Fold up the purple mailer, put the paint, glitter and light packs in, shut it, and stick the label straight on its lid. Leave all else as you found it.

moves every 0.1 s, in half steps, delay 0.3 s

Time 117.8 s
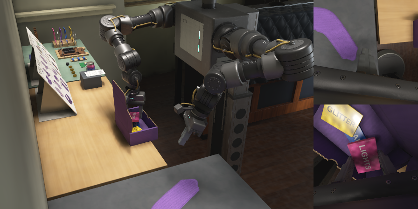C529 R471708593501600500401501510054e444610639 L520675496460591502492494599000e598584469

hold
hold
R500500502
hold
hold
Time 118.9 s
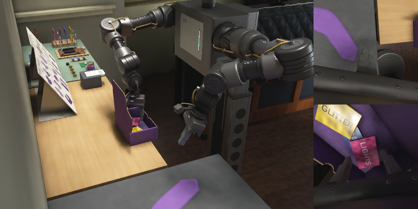C529 R471706593500600499401500510067e443609639 L520675496460591502492494599000e598584469

R551478530499494494500e502480500
R521492515
hold
hold
hold
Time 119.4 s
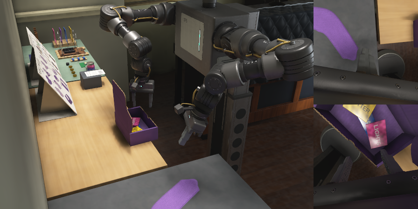C529 R483691598499600500401499510067e445595637 L521675496460591502492494599000e598584469

hold
hold
R500494502e500494500 L500492502e502492500
R500484500e500482500 L500482500e502480500
R500468500e500468500 L500468500e502468500
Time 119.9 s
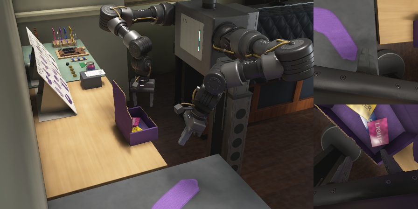C529 R483691598500600500401500510067e445595637 L521675495460591502492494599000e598584469

R502456500e500458502 L500456500e502460500
R502452500e500456502 L500450502e504456501
R500456500e500458502 L500456502e502458500
R498462502e500462502 L500462502e502462498
R500462502e500462500 L500462500e502460498
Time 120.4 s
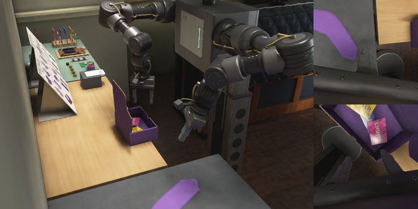C529 R483686598500600500401500510067e445589637 L520669495460591502492494599000e599579469

R500458500e500458500 L500456500e502456500
R502462500e500462500 L500460500e502460500
R500466500e500464500 L502466500e502466500
R500468502e500468500 L500470500e500468498
R500466500e500464500 L500466500e500464498
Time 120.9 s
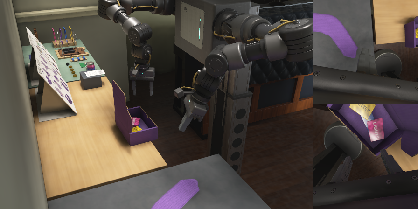C529 R483674598500600500401500510067e445577637 L520658496460591502492494599000e599567469

R500460500e500460500 L500460500e500460500
R500460500e500460500 L500460502e502460498
R500458500e500460502 L500460502e500458498
R500460500e500460500 L500458502e500460498
R500456500e500456500 L500454500e502454500
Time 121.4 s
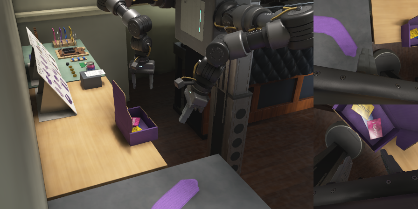C529 R483666598500600500401500510067e445570637 L521650495460591502492494599000e599560469

R500458500e500458500 L500458500e502458500
R500462500e500462500 L500462500e502460500
R500466502e500466502 L500466500e500466498
R500466502e500464500 L500464500e500464498
R500468500e500466500 L500468500e498464498
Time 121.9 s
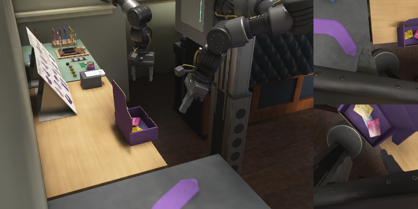C529 R483656597500600500401500510067e445560637 L521640496460591502492494599000e599550469

R500478500e500476498 L500478500e498472498
Le500488498
hold
hold
hold
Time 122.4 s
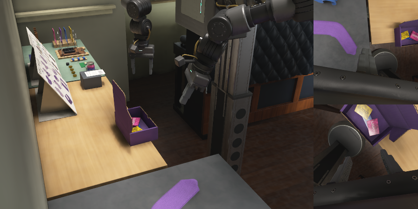C529 R483648598500600500401500510067e445552637 L521632496460591502492494599000e598541469

hold
R495528515492514500500 L492514510506512510500
R488556526485528501500 L483530521513522517500e543580501
R486572534484536500500 L471544528516528522500e552620505
R487566530484536500471 L461544528513528523500e542652513
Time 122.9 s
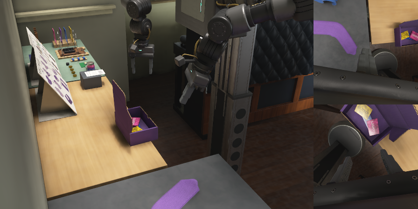C529 R482650598500600498401500513067e444554638 L520633496458591504494493600000e600544469

R488560528484536500500 L452548532513530523500
R491554523483536502500 L448548532511530523500
R491554521483538502500 L442550532509532523500
R490552518483536502500 L439548534508532520500
R488552518485536503500 L435546535508532520500
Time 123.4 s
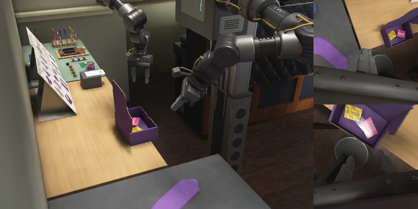C529 R479664605497599486408503539047e440567649 L512643502447581525518483597000e609572471

R489552514485536503500e504556538 L435546535506532520500
R489552512485538503500e508560539 L435544535504532519500
R488554510485538505500e512572550 L437542535504534519500
R486556509485538505500e521586564 L437538535502536519500
R486560509485538505500e531596574 L437538537500536516500
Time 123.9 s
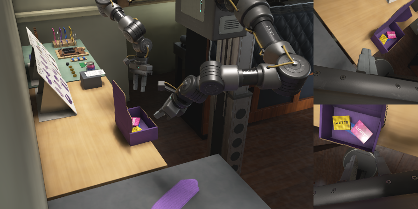C529 R477677609489596475424508565038e439582659 L497655510443569545547482587000e599600477

R486562509485536505500e537592576 L440536538499536514500
R486562509487534505500e540582570 L444534541499536514500
R490540506491522504500e530554548 L446534541499536512500
R495516503 L448534542497536512500
R498500498 L449534544498538510500
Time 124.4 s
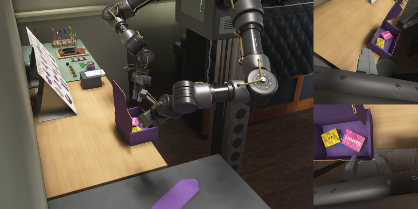C529 R473693611476592469450515585038e447606677 L480665520451559564575491565000e574614483

R500500498500500500500 L453532545496536507500
L468520532497524503500
L487508513
hold
hold
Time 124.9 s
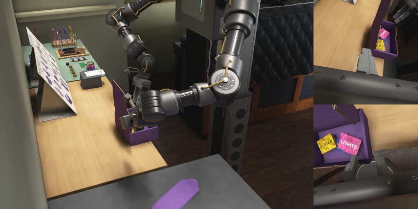C529 R473696611473591469454516587038e449609680 L469673530467557575591498542000e552615488

hold
R498500500
hold
R496500501 L498500502
hold
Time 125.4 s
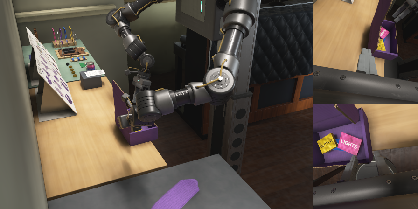C529 R473696611473591469454516587038e449609680 L469673531468557575591498541000e548615489

hold
R500500500 L500500500
hold
hold
R493526494513506505500e525536469 L495514521500500502500
R488552489524512511500e551568444 L493528541
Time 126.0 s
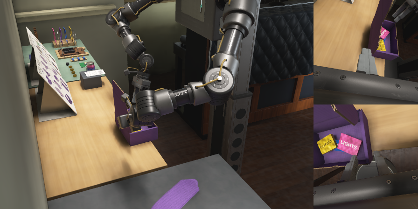C529 R472696611473591469454516587038e449609680 L468673531468557575591498541000e548615489

R486562489526512512500e559572447 L492538554
R483552492519508508462e545552471 L494534548500500502500
R488532497509504504500e525528489 L504524538
L515510526500500502510
R500502500 L525500518500500500500
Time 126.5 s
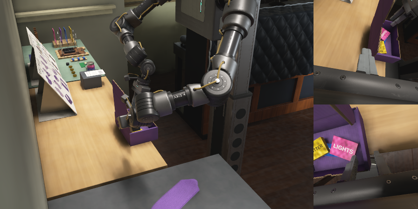C529 R470704609466593483459502591038e457620672 L467678538467557575591499541000e547619494

L531498519500500500526
L526498522
L518500529500500500514
L508500537
L501498543502500500503
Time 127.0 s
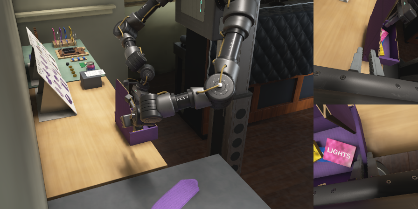C529 R469707609465593485459499591009e458622672 L471680544467557575591499541026e553623494

L494498548
L487500548
L481500547
L478500546500500500488
L475500538
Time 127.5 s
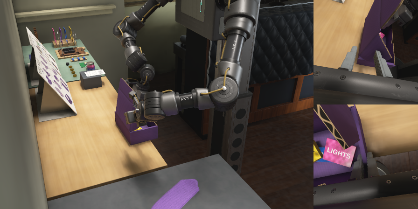C529 R469707609465593485460500591009e458622672 L472680553467557575591500541040e554626497

L476500527500500500475
L477500520
L482500517500500500492
L484500509500500500492
L489500506
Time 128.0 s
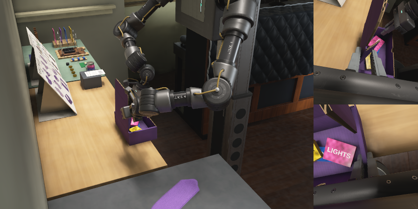C529 R469707609465593486460499592009e459622672 L467680561467557575591500541016e549628502

hold
L494502507
hold
hold
hold
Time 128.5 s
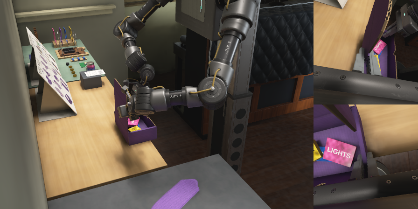C529 R469707609465593486461500592009e459622672 L465680562467558575592500540008e547627502

R503500497500496500527
hold
hold
hold
hold
R500498500
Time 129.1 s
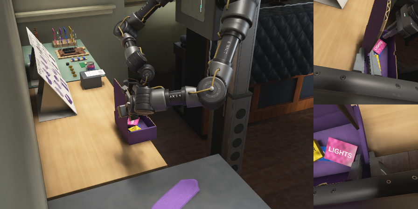C529 R469708609465593485460500592024e459622672 L464680562467557575592500540008e546628503

R505478503493498496500e497500530
R514442509479494491500e488488575
R511422523470490487464e471464614
R493422531466486488500
R473434531466484488500
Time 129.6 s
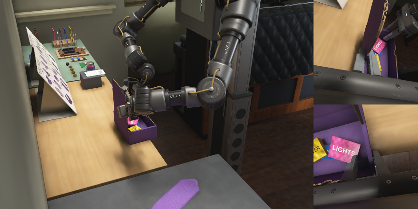C529 R470703609468593480458505591036e458621678 L464680562467557575591500540008e546628503

R460438524463484490500
R451444508463484490500
R443454490463484492500
R436462474463484492500
R435470467463484490500e499476531
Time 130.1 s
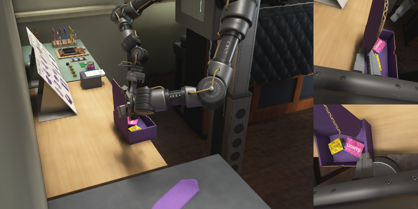C529 R464687615481585452450534580000e453608708 L464680563467557575591500541008e546628503

R456474458470488497500
R498486444485496513500
R528496439495504523500
R526500446501506525500
R509500457502506521500
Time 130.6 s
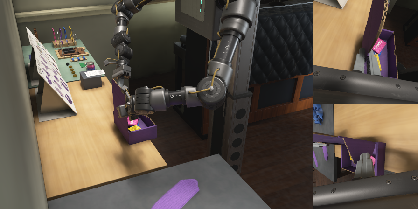C529 R453680608490572431444553563000e453604715 L464680563467557575591500541008e546627503

R496500462500506520500
R489500467500506518500e505524466
R488500471500506516500
R490500479500504510500
hold
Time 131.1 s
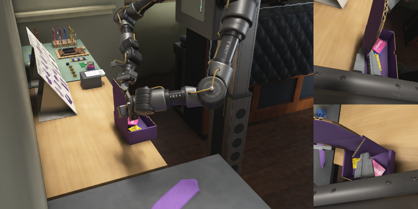C529 R456680596474568432438542566000e456613706 L464680562467557575591500540008e546627503

R510498502
R533496509
R556492523 L505500503498500508500
R573486539e530520533 L515502507491500521500
R569484560e529510554 L525504509487500532500
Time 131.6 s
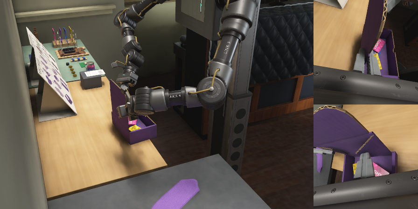C529 R456680593468566432437539567000e456616702 L464680562467557575591500541007e546628503

R551488583501498496500 L530506513484500535500
R532494597501498494500 L530508511484500537500
R523494601500498492500 L526510510484500537500
R526484594500500492500 L525514509484500537500
R533462581500500492500 L526516510484500537500
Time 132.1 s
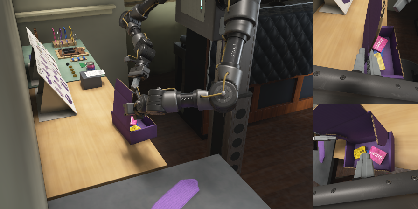C529 R470677607470567432437539567000e462618712 L468681564455555570589522540008e557631503

R541444546502498492500 L527518508484500537500
R545436502502498492500e487480505 L525520508484500537500
R539444455502498492500 L523522505484500535500
R527462422502498492500 L521526505482500535500
R520478402500498492500 L520528504482500537500
